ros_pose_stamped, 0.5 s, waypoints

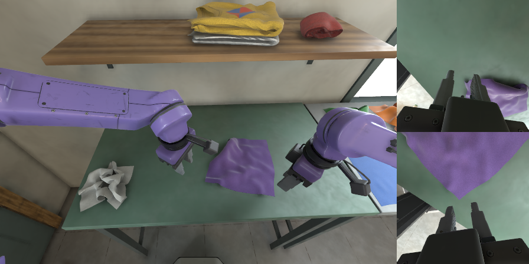R 346 -241 80, 3 14 -99, 74 -67 -7, 30. L 392 42 90, 8 -8 -99, 84 -53 11, 32. Base. Head 0 48. Camera 129 0 518, 67 0 -74, 0 -100 0
right_pose: {position: {x: 0.3455, y: -0.2411, z: 0.0805}, orientation: {x: -0.913, y: -0.401, z: -0.044, w: 0.058}}
right_gripper: {position: 0.0299}
left_pose: {position: {x: 0.3918, y: 0.0420, z: 0.0898}, orientation: {x: 0.874, y: 0.483, z: 0.014, w: 0.055}}
left_gripper: {position: 0.0316}
base: {forward: 0.0000, left: 0.0000, turn_left: 0.000}
head: {pan: 0.000, tilt: 0.837}

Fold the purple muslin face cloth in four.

right_pose: {position: {x: 0.3469, y: -0.2229, z: 0.0547}, orientation: {x: -0.808, y: -0.585, z: -0.044, w: 0.056}}
left_pose: {position: {x: 0.3898, y: -0.0195, z: 0.0580}, orientation: {x: 0.780, y: 0.622, z: -0.032, w: 0.054}}
